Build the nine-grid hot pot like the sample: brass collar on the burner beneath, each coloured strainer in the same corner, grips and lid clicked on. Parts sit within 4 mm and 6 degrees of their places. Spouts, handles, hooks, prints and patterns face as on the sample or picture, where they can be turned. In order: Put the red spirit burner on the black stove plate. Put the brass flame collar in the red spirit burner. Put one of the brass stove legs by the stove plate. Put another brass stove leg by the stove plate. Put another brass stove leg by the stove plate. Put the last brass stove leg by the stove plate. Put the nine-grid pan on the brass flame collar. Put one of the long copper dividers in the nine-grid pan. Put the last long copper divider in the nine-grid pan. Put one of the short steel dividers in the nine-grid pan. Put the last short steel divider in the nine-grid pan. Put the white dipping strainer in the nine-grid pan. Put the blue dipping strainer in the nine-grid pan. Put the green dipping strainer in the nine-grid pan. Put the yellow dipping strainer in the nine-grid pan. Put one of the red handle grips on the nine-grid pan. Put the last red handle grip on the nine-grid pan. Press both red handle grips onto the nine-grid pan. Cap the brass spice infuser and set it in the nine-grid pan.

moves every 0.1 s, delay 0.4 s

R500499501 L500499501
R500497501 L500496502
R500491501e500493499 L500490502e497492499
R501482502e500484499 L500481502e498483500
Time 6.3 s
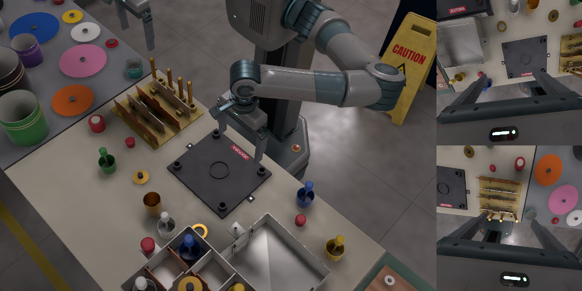C556 R435750530500600500431500572128e398697605 L517755426500600500431500572128e601701433

R501472502e500476499 L500472501e497475500
R501468502e500472499 L501468502e497471500
R500467502e500471499 L501467502e497470500
R500468501e500471498 L500467501e497470500
R500469501e500472498 L500469501e497471499
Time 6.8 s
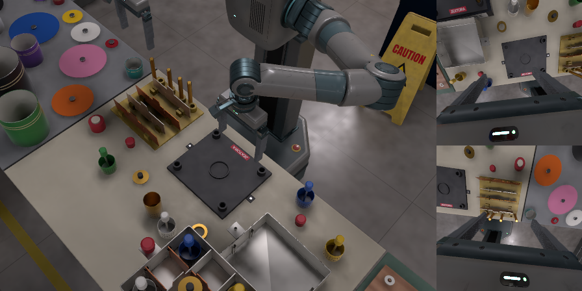C556 R435748530500600500431500572128e398695605 L517753426500600500431500572128e601699433

R500469501e500472498 L500469501e497471499
R501470501e500472499 L500470502e497471499
R501473502e499474499 L501472502e498472499
R501479502e498477499 L501478502e498475499
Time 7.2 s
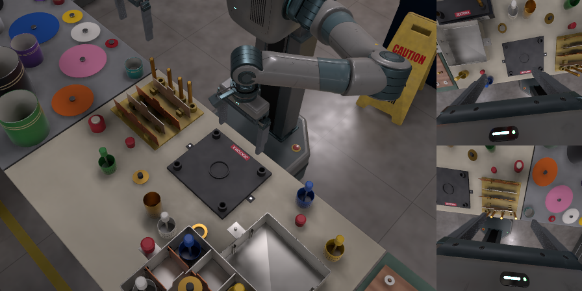C556 R435739530500600500431500572128e399686605 L517743426500600500431500572128e601690434

R500487502
hold
hold
hold
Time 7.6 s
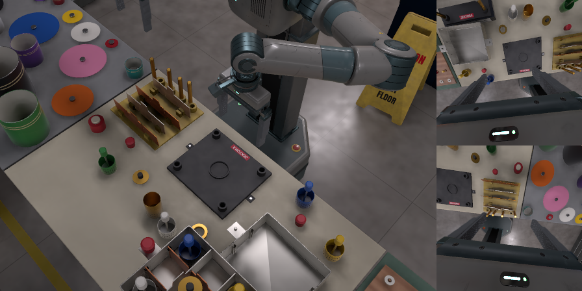C556 R435729530500600500431500572128e399676605 L517734426500600500431500572128e601681434

hold
hold
B500501500
B500507500
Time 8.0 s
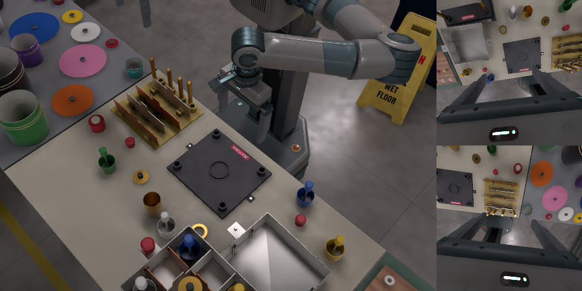C556 R435727530500600500431500572128e398673605 L517731426500600500431500572128e601677433

B501517501
B501529501
B501540501
B501549501
B502556502
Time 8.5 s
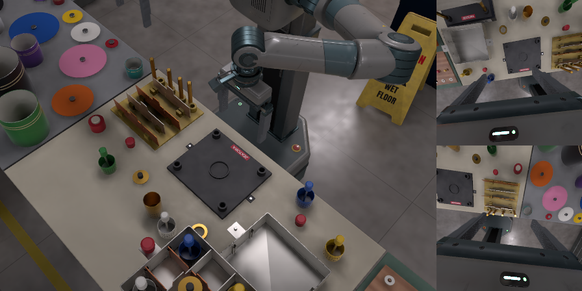C556 R435726530500600500431500572128e399673605 L517731426500600500431500572128e602677433

B502561502
B502565502
B502568502
B502568502
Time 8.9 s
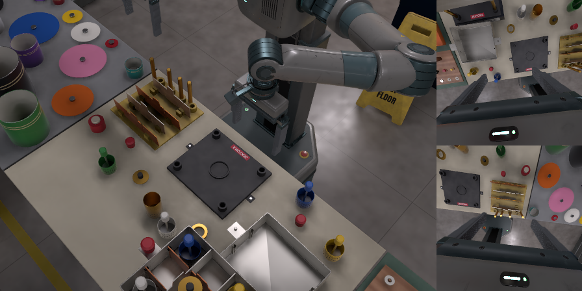C556 R446727518500600500431500572128e409673593 L528731414500600500431500572128e613677421

B502566502
R501499501 B502563503
B502557503
B502550502
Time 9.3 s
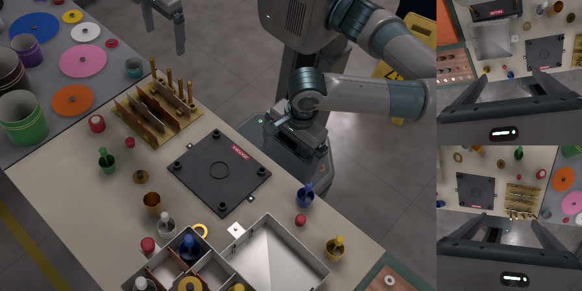C556 R465726497500600500430500572128e427673572 L547731394500600500430500572128e632677402

B501541501
B501532501
B501521501
B500510500
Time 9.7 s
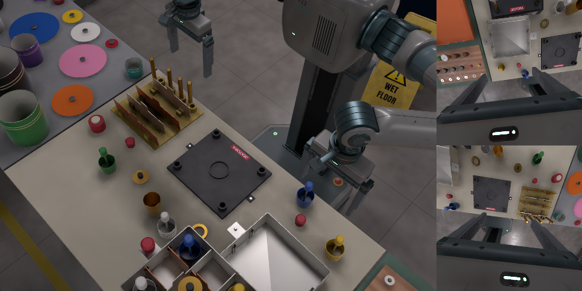C556 R484726476500600501430499571128e445673551 L568731373500600500430500571128e651677382

hold
hold
hold
hold
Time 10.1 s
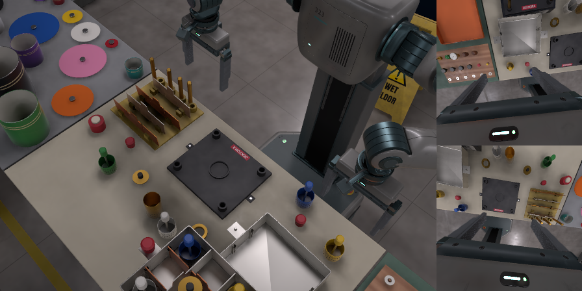C556 R494726465500600501430499571128e455673540 L578731362500600500429500571128e661677372

hold
hold
hold
hold
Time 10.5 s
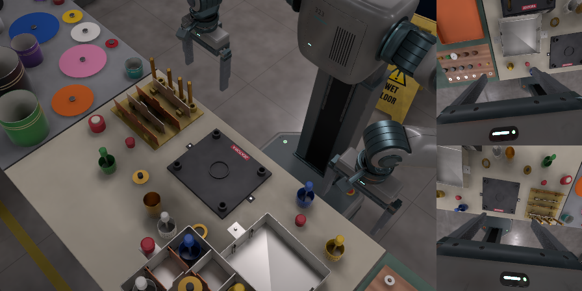C556 R493726466500600500430500571128e455673540 L577731363500600500430500571128e661677372

R492504505500503500460
R483509507500506500460
R468519511500512500460
R456527515500516500485
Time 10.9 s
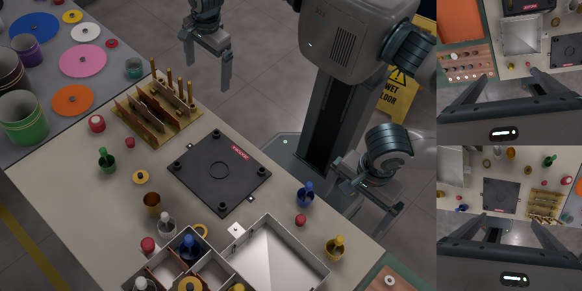C556 R494726465500600500429500571128e456673539 L578731362500600500429500571128e661677372

R446535518500518500500
R441539520500518500500e489528535
R439542521500518500500
R440543521500517501500
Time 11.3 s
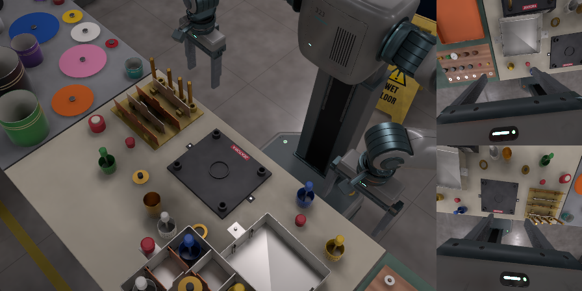C556 R490729466500600500433500574085e454675542 L578731362500600500430500571128e661677372

R440544520499516501500
R441545520499516501500
R440546520500515501500
R441546520500515501500e497525518
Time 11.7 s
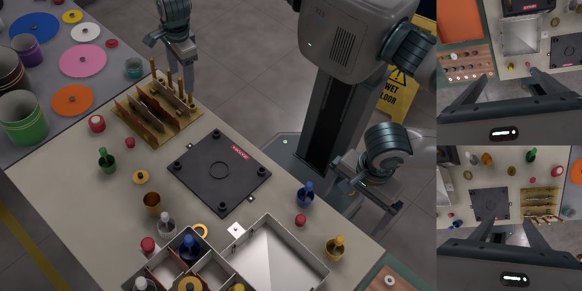C556 R473740471501600501449500586079e451683553 L577731363500600500430500571128e661677372

R441546520500515501500e498523515
R442547519500516501500e499520514
R442547520500516501500e499521510
R442547519500516501500
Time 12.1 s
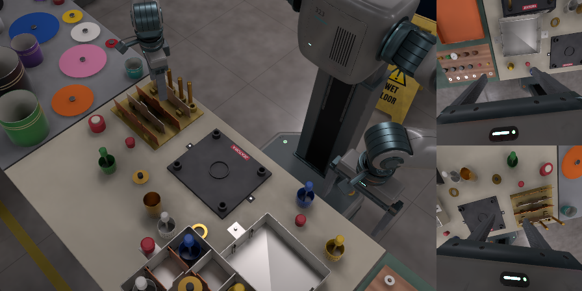C556 R454754477501600500464500593079e449693562 L577731363500600500429500571128e661677372

R442547519500516501500
R443548519500516501500
R443549519499517501500
R444550518499517501500
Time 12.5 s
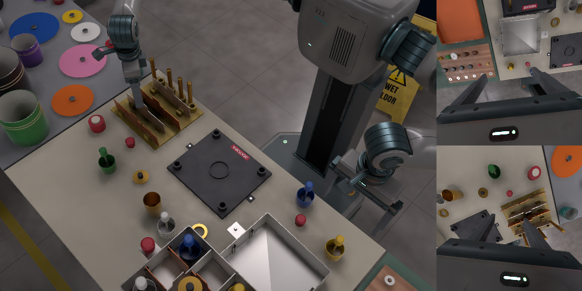C556 R436769483501600500480500598079e448699567 L577731363500600500429500571128e661677372

R445550518499517501500
R446550517500516501500
R449548516500515502500
R455544514500514502500
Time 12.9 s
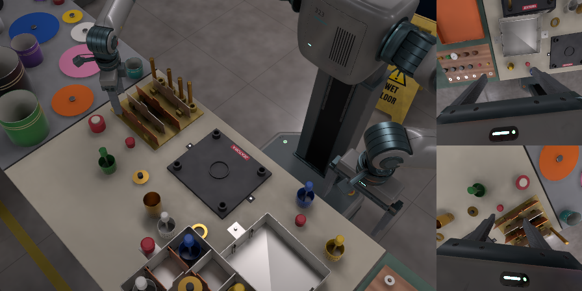C556 R418784488501600500497500600079e448706567 L577731363500600500429500571128e661677372

R466534511500511502500
R477523507500508501500
R487512503
hold
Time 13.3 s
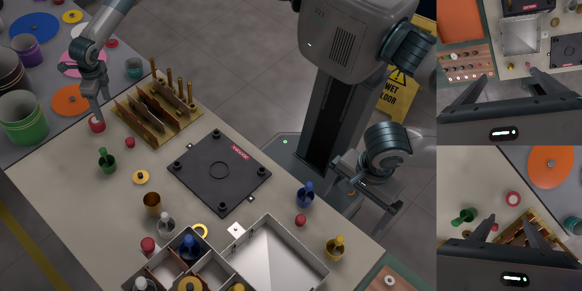C556 R401799494501600500515500599079e448714563 L577731363500600500429500571128e661677372

hold
hold
R501499501
hold
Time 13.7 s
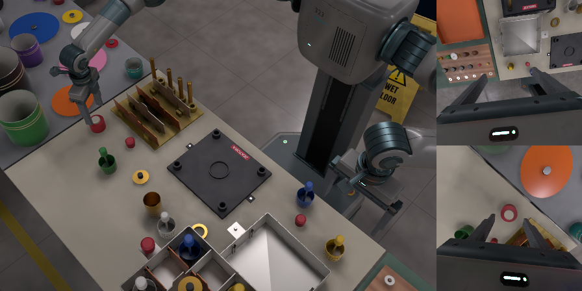C556 R392809496501600500525500597079e448720557 L577731363500600500430500571128e661677372

R501499501
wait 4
R502498500
hold
hold
hold
R501506501500501500500
R501514501
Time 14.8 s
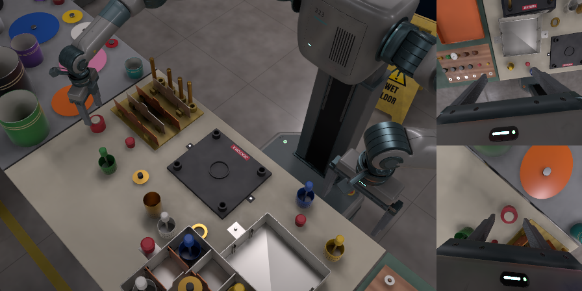C556 R391809496500600500525500597079e448720557 L577731363500600500429500571128e661677372

R501525501
R501531500
R501532500499500501500
R501528500
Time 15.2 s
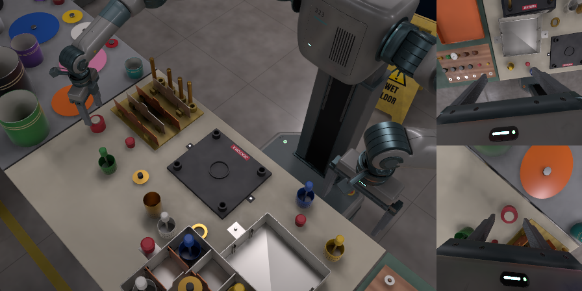C556 R391810496500600500526500597079e448720557 L577731363500600500430500571128e661677372

R501521501
R501513501
R501507501
hold
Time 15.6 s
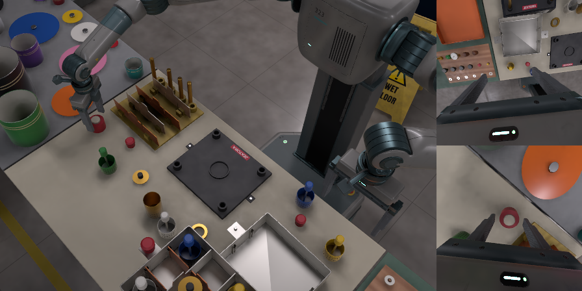C556 R391819496500600500526500596079e448725555 L577731363500600500429500571128e661677372

hold
R501499501500500500465
hold
hold
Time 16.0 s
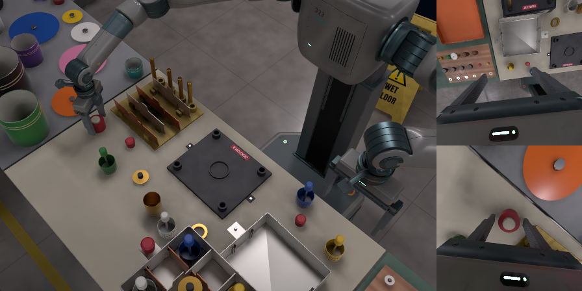C556 R391824496500600499526501596079e449728554 L577731363500600500430500571128e661677372

hold
hold
hold
R502490500
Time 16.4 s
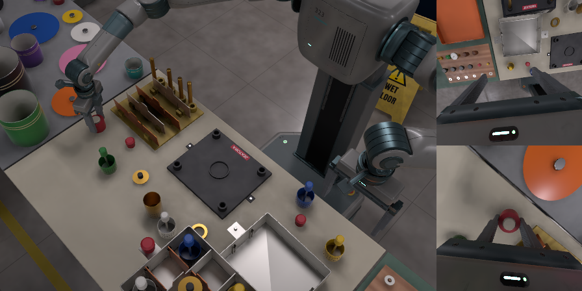C556 R391824496500600499526501596055e449728554 L577731363500600500429500571128e661677372

R505480499
R516467494e497479510
R530458488e496473514
R545455482
R556457477
R563462475
R566468473
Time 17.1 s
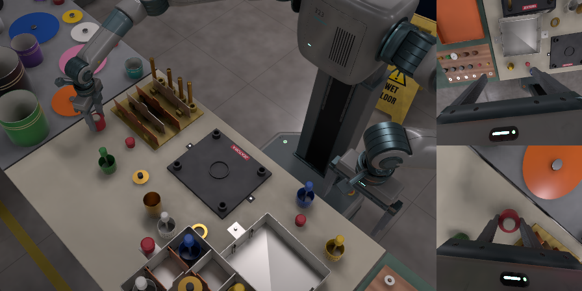C556 R392820496499600499526501596055e448726556 L577731363500600500429500571128e661677372

R569475472
R571482471
R573489470e499492485
R573495470
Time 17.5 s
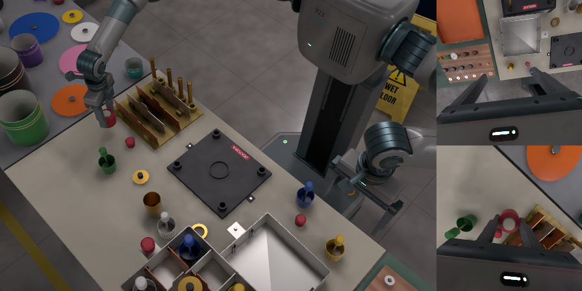C556 R407807489499600499526501596055e448717562 L577731363500600500429500571128e661677372

R573500469
R573505470
R572509470
R572512471
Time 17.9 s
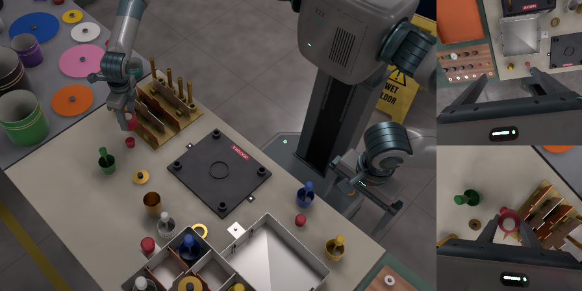C556 R428801481499600500526501596055e448714562 L577731363500600500429500571128e661677372

R571514471e503509458 L501499501
R571516471
R570517472
R570518472
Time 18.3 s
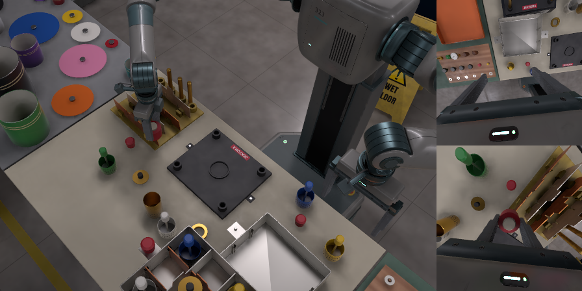C556 R450802471499600500526501596055e447714554 L577731363500600500429500571128e661677372

R570519472
R569520472
R563519474
R555516478
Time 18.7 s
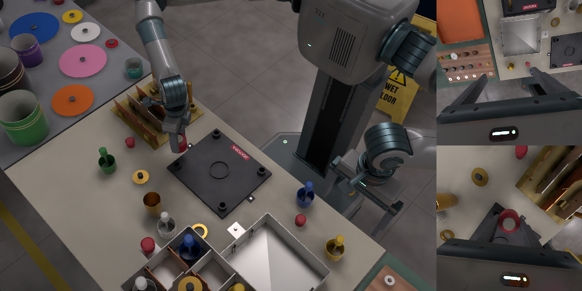C556 R471807462499600500526501596055e449717541 L578731362500600500429500571128e661677372

R541512485e514511466
R527507491
R514503496
R506501499
